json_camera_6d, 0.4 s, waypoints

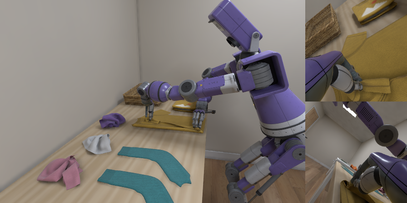R 268 147 1175, -24 86 -45, -26 -51 -82, 0, tips 14 52 120, 21 54 125, 2 55 125, -13 50 122. L -15 106 1317, -1 99 14, -19 13 -97, 0, tips 16 -38 126, 22 -51 126, 8 -52 126, -12 -47 122. Base. Camera 1333, -3 -95 -30
{"right": {"position": [0.268, 0.147, 1.175], "rotation": [0.935, 0.081, -0.346, -0.260, -0.508, -0.821], "gripper": 0.000, "thumb": [0.014, 0.052, 0.120], "index": [0.021, 0.054, 0.125], "middle": [0.002, 0.055, 0.125], "ring": [-0.013, 0.050, 0.122]}, "left": {"position": [-0.015, 0.106, 1.317], "rotation": [0.982, 0.035, -0.186, -0.189, 0.133, -0.973], "gripper": 0.000, "thumb": [0.016, -0.038, 0.126], "index": [0.022, -0.051, 0.126], "middle": [0.008, -0.052, 0.126], "ring": [-0.012, -0.047, 0.122]}, "base": [0.000, 0.000, 0.000]}

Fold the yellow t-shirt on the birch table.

{"right": {"position": [0.269, 0.147, 1.175], "rotation": [0.935, 0.081, -0.346, -0.260, -0.508, -0.821], "gripper": 0.037, "thumb": [0.015, 0.019, 0.124], "index": [0.021, 0.072, 0.125], "middle": [0.004, 0.073, 0.125], "ring": [-0.013, 0.072, 0.123]}, "left": {"position": [-0.015, 0.106, 1.317], "rotation": [0.982, 0.034, -0.186, -0.189, 0.133, -0.973], "gripper": 0.038, "thumb": [0.015, -0.019, 0.124], "index": [0.021, -0.074, 0.125], "middle": [0.004, -0.073, 0.125], "ring": [-0.013, -0.072, 0.122]}, "base": [0.000, 0.000, 0.000]}
